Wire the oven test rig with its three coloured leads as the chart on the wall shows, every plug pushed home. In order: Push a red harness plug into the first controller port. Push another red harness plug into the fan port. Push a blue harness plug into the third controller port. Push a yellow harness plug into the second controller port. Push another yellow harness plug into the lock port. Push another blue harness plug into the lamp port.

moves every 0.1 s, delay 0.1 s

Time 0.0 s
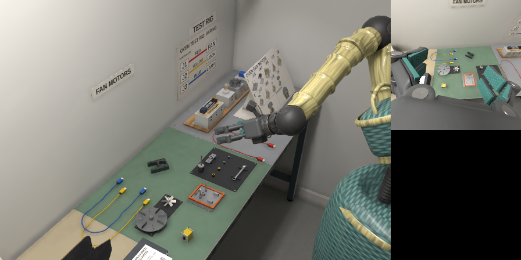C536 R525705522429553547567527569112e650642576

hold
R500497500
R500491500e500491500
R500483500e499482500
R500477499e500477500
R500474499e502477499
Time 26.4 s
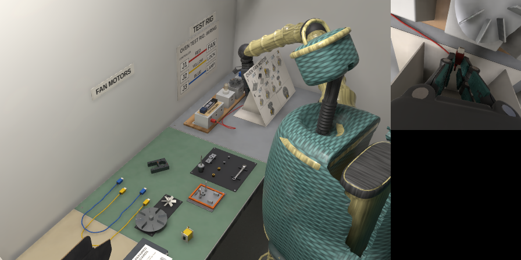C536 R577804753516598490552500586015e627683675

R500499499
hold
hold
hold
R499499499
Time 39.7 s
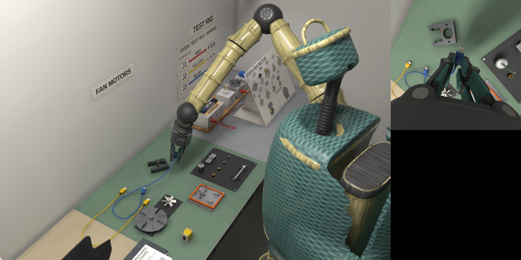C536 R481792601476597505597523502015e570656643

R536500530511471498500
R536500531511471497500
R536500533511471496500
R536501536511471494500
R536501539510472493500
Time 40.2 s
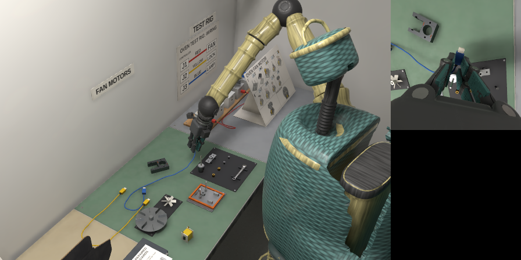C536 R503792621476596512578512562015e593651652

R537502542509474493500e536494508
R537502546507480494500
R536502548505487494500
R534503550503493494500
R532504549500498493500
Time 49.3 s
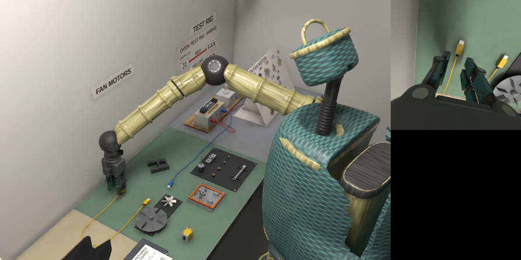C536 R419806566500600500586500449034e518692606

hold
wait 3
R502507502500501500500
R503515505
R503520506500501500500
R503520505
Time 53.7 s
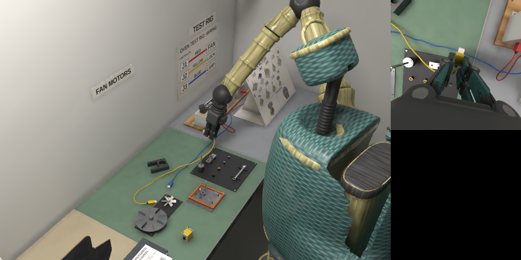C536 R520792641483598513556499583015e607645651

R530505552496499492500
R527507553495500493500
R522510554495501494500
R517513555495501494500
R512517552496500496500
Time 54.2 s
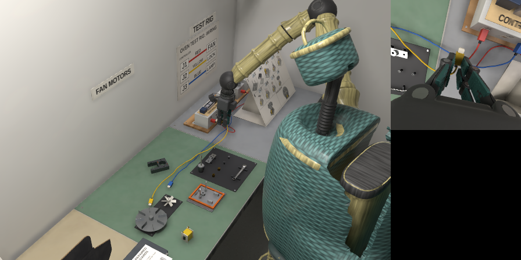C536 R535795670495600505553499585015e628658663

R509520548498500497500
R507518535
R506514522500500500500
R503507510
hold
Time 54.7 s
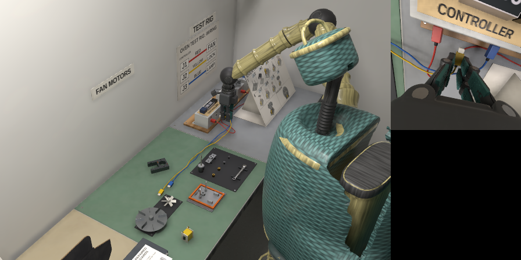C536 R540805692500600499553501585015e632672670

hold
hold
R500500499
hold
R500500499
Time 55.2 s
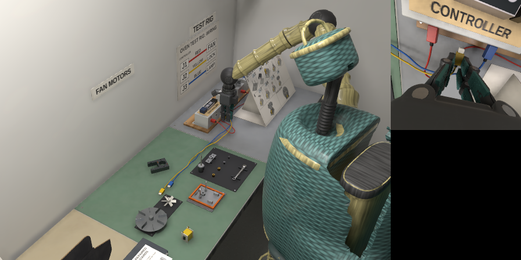C536 R541805693500600500553501585015e632672670

hold
hold
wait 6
R496499501501499500500
R492499503
R491500504
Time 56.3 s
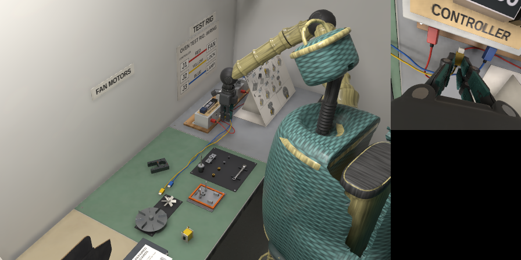C536 R539805693500600500552500585015e631672671

R493500504500500499500
R495499503
R495499502
R496499501
R496499502
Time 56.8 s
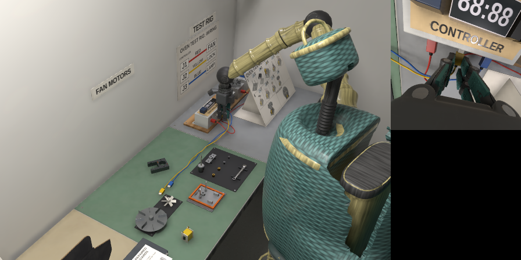C536 R536805695500600500552500585015e628673671

R496500502
R495500503
R493500504
R492500505
R491500505
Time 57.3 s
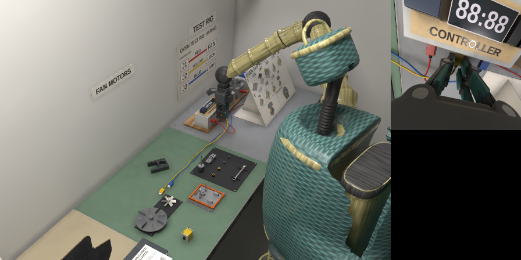C536 R535805696501600500552500585015e626674671

R490500506
hold
R493500504
hold
hold
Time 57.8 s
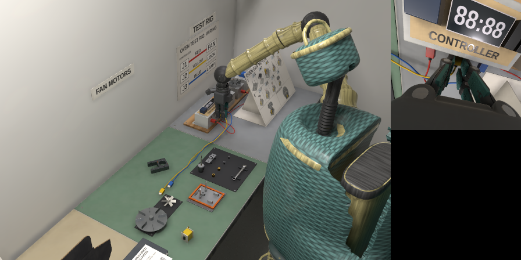C536 R534805697502600500552499585015e625674671

R497500501
R500500499501500502519
R500500499
hold
hold
R502500499
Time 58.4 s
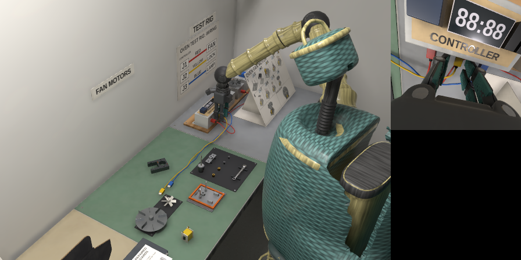C536 R534805696500600500552500585034e626674671

hold
hold
R498499499
hold
hold
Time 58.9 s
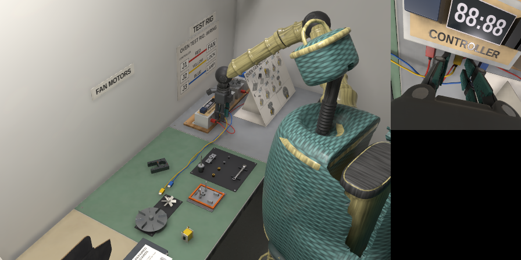C536 R534805696500600500552500585034e626674671

hold
R500492494
R497483485500499500500
R491478471503495501500
R484479459506491502500e489470485
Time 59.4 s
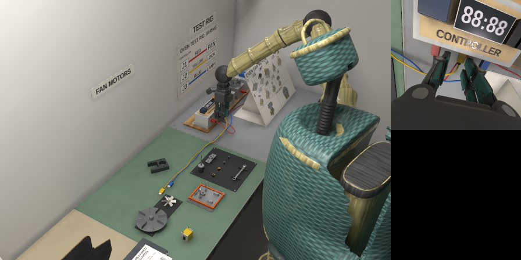C536 R534802693500600500552500585034e627671670

R478482450509488505500
R474485447512485507500
R472489446513483509500
R470493446513482510500
R469496446512481509500e464479478
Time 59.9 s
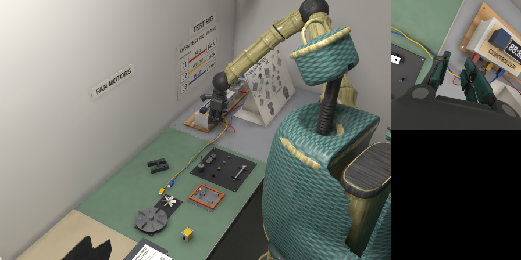C536 R522793667487598518530487594034e616653659

R467498447510479507500
R466501448506479503500
R465504449504479500500
R464506449504479498500
R464507448503478497500
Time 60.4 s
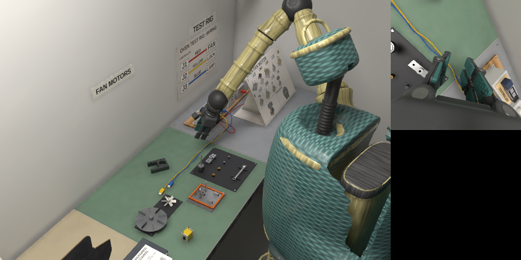C536 R505793639469592524495473596034e595647649

R465507449502479494500
R467508450501481491500e449500469
R469508451500482487500e457515484
R471508454500484483500e462525493
R472509454499486480500
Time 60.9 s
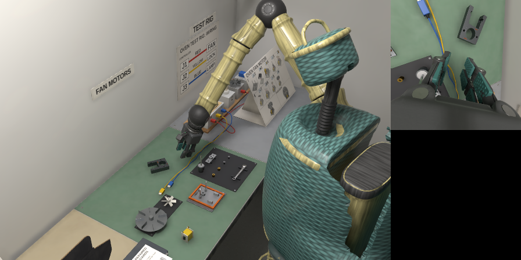C536 R486797610476595517456473586034e568649636

R471510450499486478500
R471510447499487479500
R473511448500490482500
R479510459500494488500
R486510471500498494500
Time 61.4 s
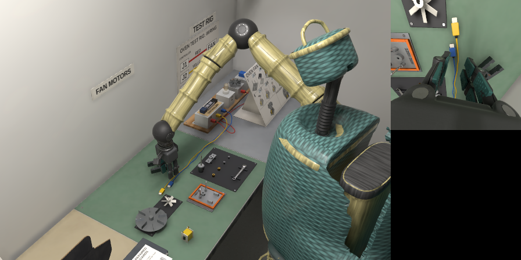C536 R470803581512598515430498571034e538669622

R493507486
hold
hold
hold
hold
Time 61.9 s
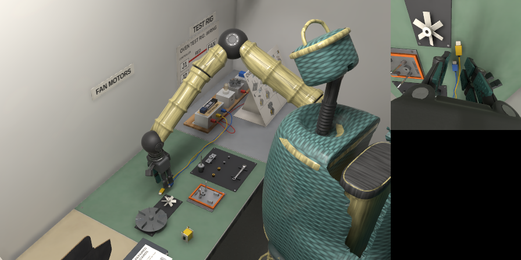C536 R467805575515598515429500571034e535672620

hold
R500499501
hold
hold
hold
R500507499
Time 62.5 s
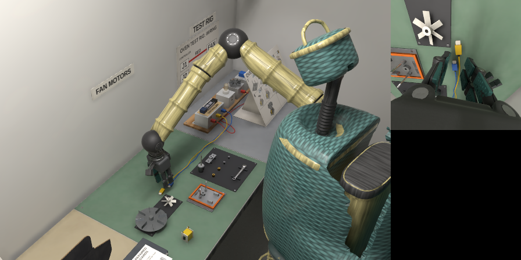C536 R467805576514598515429500571034e535672620

R500513499
R500518499e492509496
R500518500
R500514500
R500508500
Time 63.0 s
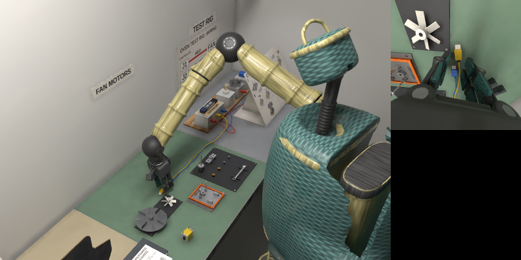C536 R467812575515598515429500571034e532675619

R501503501
hold
hold
R500500500500501500466
hold
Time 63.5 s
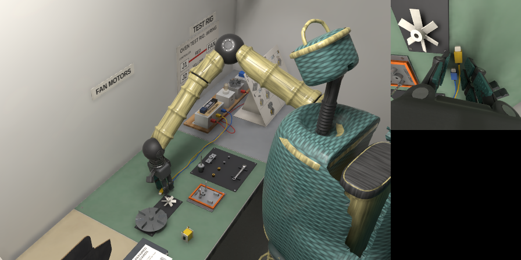C536 R467814576514598515429500571034e532677619

R500500500500500500500
hold
hold
hold
R502490503
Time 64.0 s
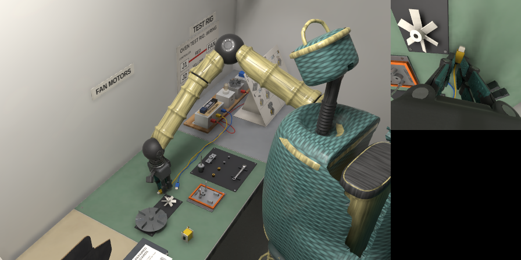C536 R467814576514598515430500571015e532677619

R505480509
R512473523
R518470536
R521470546500500501500e539475528
R523473550500500501500e541477527
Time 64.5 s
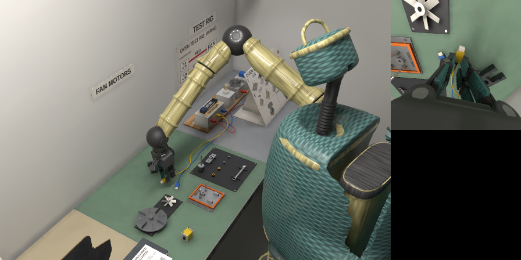C536 R472804585514598515430499571015e541669626

R523477551500500502500
R523480553501500503500
R524482553501500503500
R525484553501500503500
R526486554501502503500
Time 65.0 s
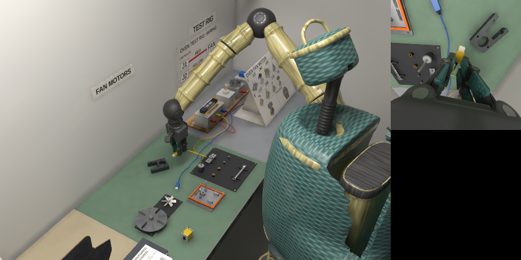C536 R484791613509599515430496571015e566659642

R527488553501505503500e546491520
R528490554501508504500e545493517
R528490553501510504500
R529492552500511503500
R530494552500512502500
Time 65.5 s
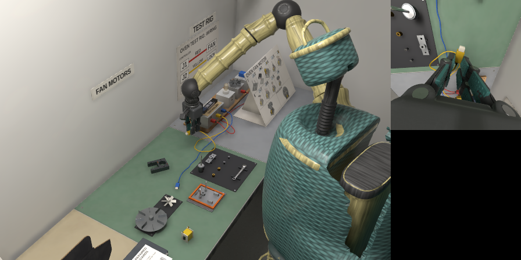C536 R499785643503599515439490578015e592656654

R531496552500513501500
R531496552500514501500
R532497552499514500500
R533499551499515500500
R533500551499516500500e528507508
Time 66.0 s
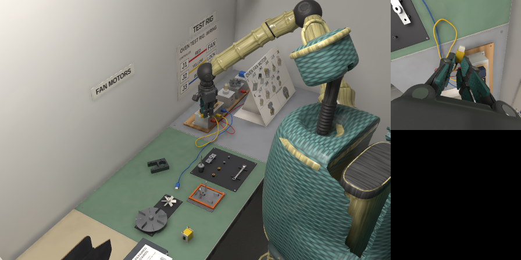C536 R518782675504599512463490592015e618660663

R533501550499516499500e525507507
R533502549498516498500e522510507
R535503550498516498500
R535504550498517497500
R536505549498517496500
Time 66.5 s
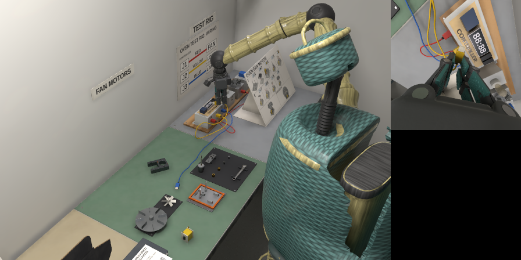C536 R534783700508599507489494599015e629665667

R535506548497516495500
R535506547496516495500
R536507547496515495500
R537508547497514495500
R537509547497514495500
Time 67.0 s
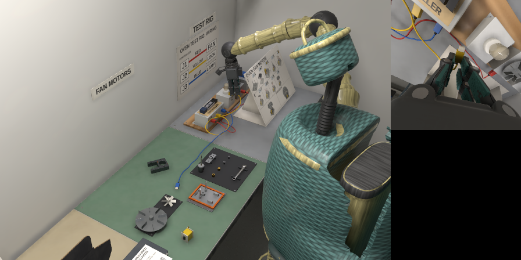C536 R554787727517598495520501598015e634675672

R535510546497513495500e491522508
R534510544498512496500
R533511542499511497500
R533512541500509500500
R533514543502508502500
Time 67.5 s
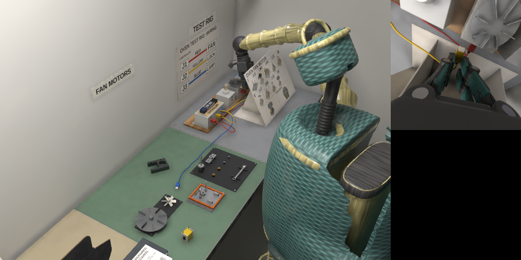C536 R574793753522596484544505590015e632688676

R533516542503506503500
R532517540503504503500
R524515531503502502500
R514512520
R505506509
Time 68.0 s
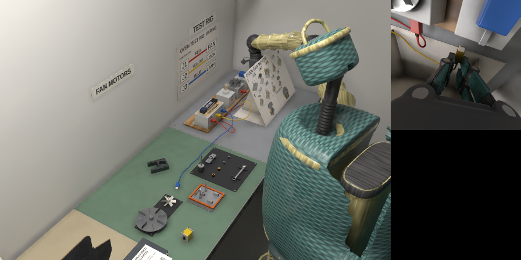C536 R591801774515598484553505585015e631705680

hold
R498498499
hold
hold
hold
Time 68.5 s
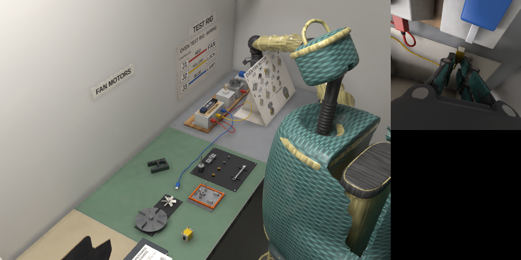C536 R592803777516598486553504585015e630708681

R497500501
R493499503501501500500
R492499503
R493499502
R494498502
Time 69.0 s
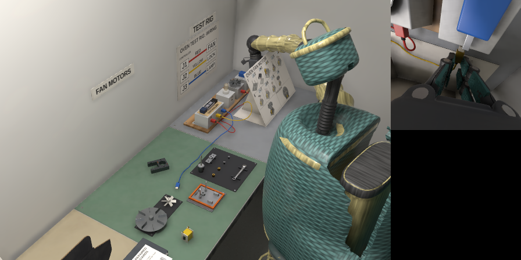C536 R590803778515598486553504585015e627710681

R496499502
R496500502
R496499501
R495499501
R494499503
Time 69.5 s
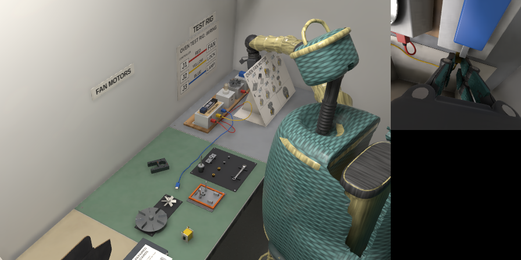C536 R588803780515598486553504585015e624712681

R493499504
R491499504501500501500
R490500506
R489500506
R489500505
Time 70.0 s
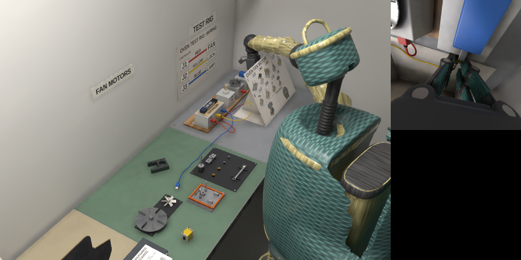C536 R587803780516597485553504585015e620716681

R491500504
hold
hold
R496500501
R499500499501500502519
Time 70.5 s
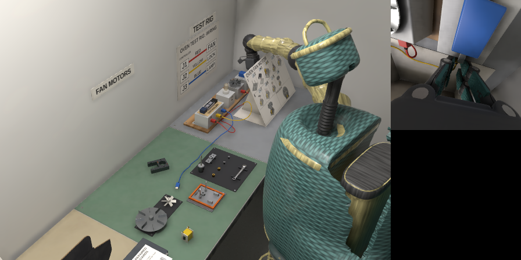C536 R586803781516597485553504584015e618717681

R501500498
hold
hold
R503499500
hold
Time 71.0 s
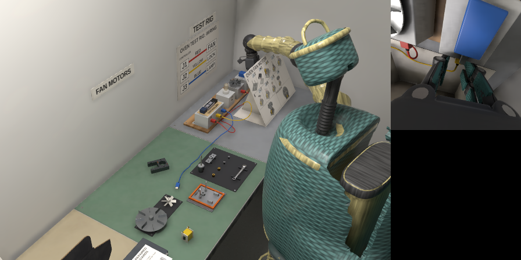C536 R586803780515598486553504585034e621714681

hold
R498499499
R497499499
hold
hold
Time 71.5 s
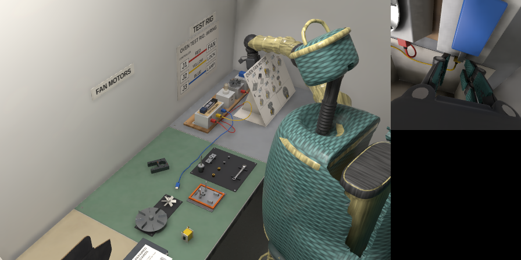C536 R586803781515598486553504585034e621714681

hold
R500498498
hold
hold
R499499499
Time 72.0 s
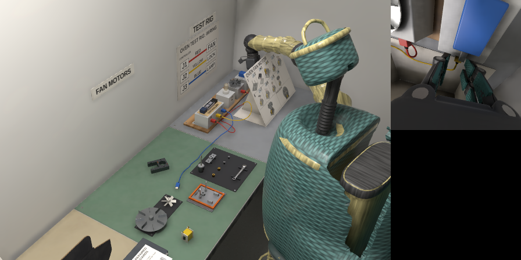C536 R586803780515598486553504585034e622714681

R499499499
hold
R500493498
R499484496e504483497
R495474489
R488465479
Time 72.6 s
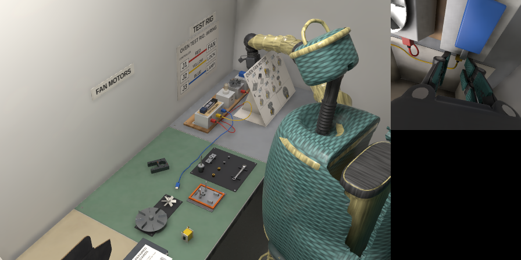C536 R586800780515598486553504585034e623710681

R481462470500497500500
R476465462500493501500
R470470457499490503500
R468475455500488504500
R466480453502486504500e518466488
